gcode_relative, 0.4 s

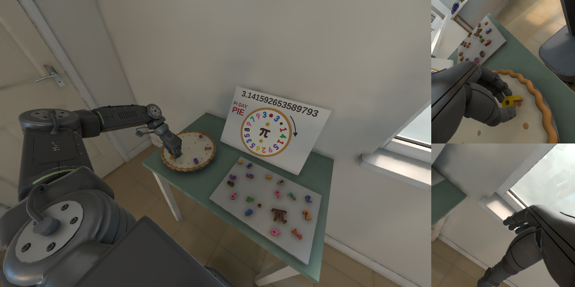R 522 -317 328, 0 0 -100, 100 0 0, 81, tips 13 -10 103, 18 89 104, 3 90 105, -11 90 102, -24 88 86. L 389 461 72, 0 0 -100, -3 100 0, 15, tips 13 -25 105, 20 -53 105, 5 -52 105, -8 -35 50, -18 -34 46. Base. Camera 121 47 583, 59 41 -69, 57 -82 0

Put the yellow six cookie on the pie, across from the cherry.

T2 G91 G1 X1.0 Y-1.7 Z-13.4 A0.0 B0.1 C2.7 S0.1
